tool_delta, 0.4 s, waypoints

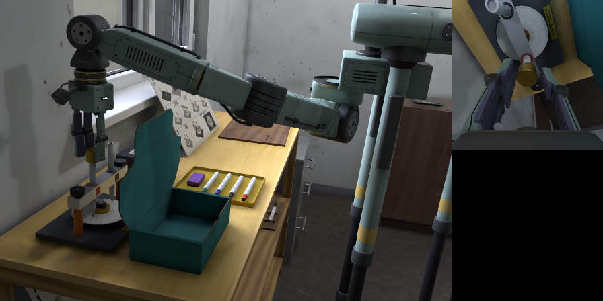R -264 331 930, 0 100 0, 80 0 -59, 39. Base. Camera 521, 2 32 95, 100 -7 0

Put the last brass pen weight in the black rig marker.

R500500486500500500503 B500500500
